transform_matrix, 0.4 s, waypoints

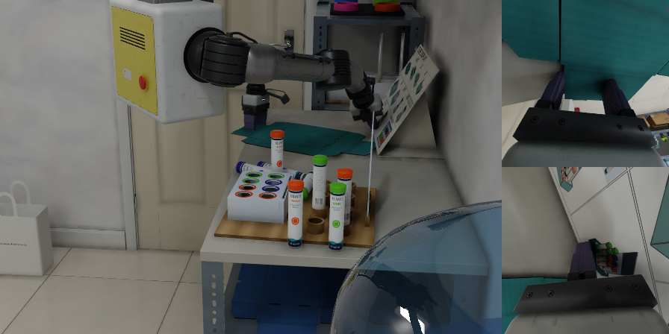R 745 46 896, 56 14 -82, 62 -73 30, 0. L 451 302 875, -7 -4 -100, -87 -48 8, 63. Base. Camera -741 -1607 1528, 49 80 -34, 85 -53 0
right matrix: 0.557 0.617 0.557 0.745 0.669 -0.730 0.139 0.046 0.492 0.295 -0.819 0.896; gripper: 0.000
left matrix: 0.482 -0.874 -0.069 0.451 -0.876 -0.480 -0.037 0.302 0.000 0.078 -0.997 0.875; gripper: 0.063
base: 0.000 0.000 0.000

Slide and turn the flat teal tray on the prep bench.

right matrix: 0.541 0.608 0.581 0.756 0.677 -0.725 0.128 0.032 0.499 0.324 -0.804 0.893
left matrix: 0.493 -0.865 -0.097 0.440 -0.870 -0.491 -0.049 0.293 -0.005 0.109 -0.994 0.870; gripper: 0.059
